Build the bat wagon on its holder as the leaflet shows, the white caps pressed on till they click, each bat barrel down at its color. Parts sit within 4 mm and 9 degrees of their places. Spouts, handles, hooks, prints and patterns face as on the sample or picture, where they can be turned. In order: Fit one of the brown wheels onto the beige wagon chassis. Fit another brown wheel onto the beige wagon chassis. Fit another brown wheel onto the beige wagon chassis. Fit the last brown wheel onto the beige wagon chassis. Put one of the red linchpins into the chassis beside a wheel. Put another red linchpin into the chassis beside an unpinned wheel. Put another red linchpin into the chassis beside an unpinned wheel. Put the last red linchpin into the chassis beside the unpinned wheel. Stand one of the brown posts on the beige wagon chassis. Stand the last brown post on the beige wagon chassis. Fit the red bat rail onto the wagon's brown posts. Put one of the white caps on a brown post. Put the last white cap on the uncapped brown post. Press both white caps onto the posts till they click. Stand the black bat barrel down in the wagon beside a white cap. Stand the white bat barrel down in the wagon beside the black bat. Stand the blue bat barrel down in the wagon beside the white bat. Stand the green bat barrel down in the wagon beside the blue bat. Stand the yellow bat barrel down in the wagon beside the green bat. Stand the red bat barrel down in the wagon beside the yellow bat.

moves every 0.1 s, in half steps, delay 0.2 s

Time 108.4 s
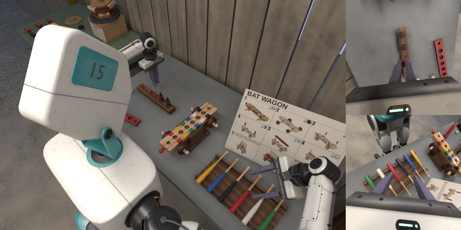C551 R558714334446582521501476597073e555663257 L461713482500600500429500430012e397663445

L579488435
L580494434
L582498433
L582500433
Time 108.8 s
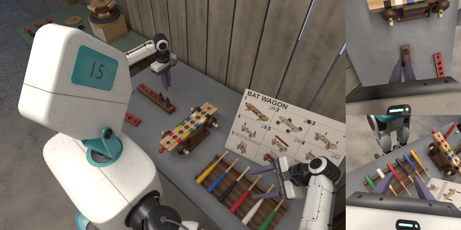C551 R558714334446582521501476597073e555663257 L478709468500600500429500430012e409661444

L582500434
L582498434
L582500433
L582500433e575490462
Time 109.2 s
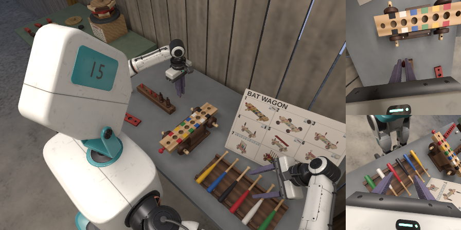C551 R558714334447582521501476597073e555663257 L496709453500600500429500430012e425662440

L582500434e572486457
L582500434e575482449
L582502434
L579506435
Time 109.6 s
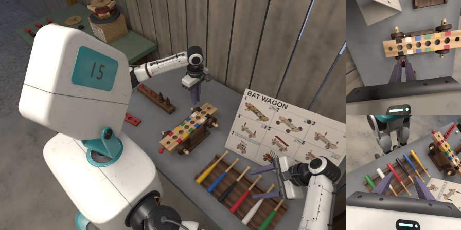C551 R558714334447582521501476597073e555663257 L514709438500600500429500430012e441660431

L566518445
L553534457
L536548472
L522552483
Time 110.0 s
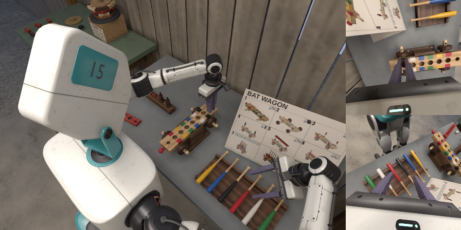C551 R559714334447582521501476597073e555663257 L530710424500600500429500430012e457657417

L511542494
L503530497
L500514500
hold
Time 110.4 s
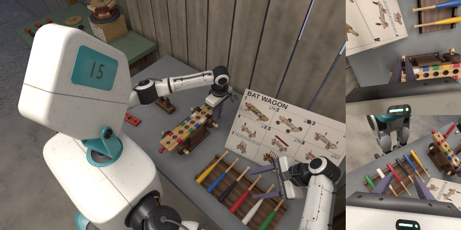C551 R558714334446582521501476597073e555663257 L535721420500600500429500430012e461661411

hold
L500500500
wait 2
L500502500
L500506500
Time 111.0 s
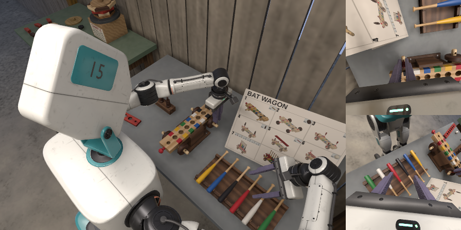C551 R558714334446582521501476597073e555663257 L536722420500600500429500430012e461662411

L500512500
L502516501
L502518501
L500520500
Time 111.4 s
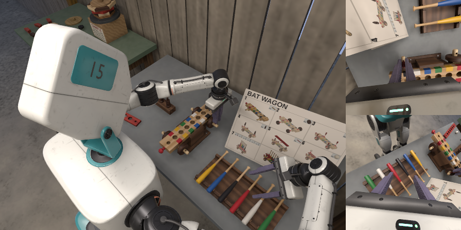C551 R558714334446582521501476597073e555663257 L536724420500600500429500430012e461663411

L500520500
L499516502
L500508500
hold
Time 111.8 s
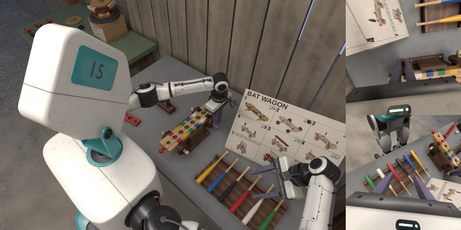C551 R558714334446582521501476597073e555663257 L536729420500600500429500430012e461665410

L500500500
hold
L500500500497500501514
hold
hold
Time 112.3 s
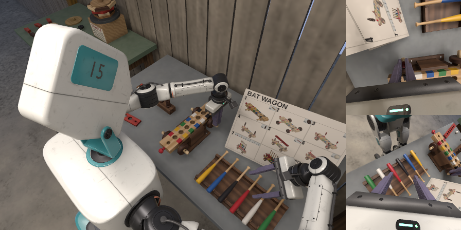C551 R558714334446582521501476597073e555663257 L536729420500600500429500430012e461665410

hold
L500498500
L500488500
L499476502
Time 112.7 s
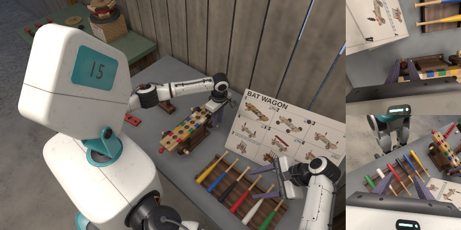C551 R558714334446582521501476597073e555663257 L536729420500600499429499430026e461665410

L490462509503506499500
L474456520503512499507
L453460539503520499500e452490562
L436468555504528500500e434490574
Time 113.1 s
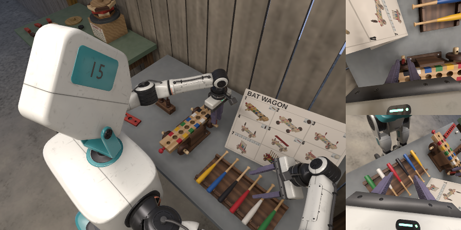C551 R559714334446582521501476597073e555663257 L534723421500600500426501432026e460663412

L421478565504532500500
L418482566502534501500
L418488567501534503500
L418490567501534503500
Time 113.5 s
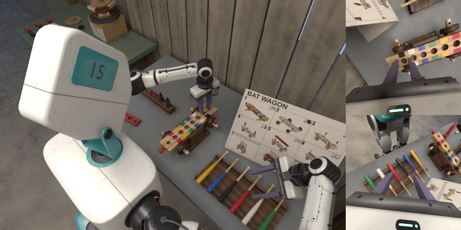C551 R558714334446582521501476597073e555663257 L520716434502600504414503449033e447662427

L416494567501534503500
L416496567501532503500
L418500567501532503500e425496529
L417500569498532504500e427490524
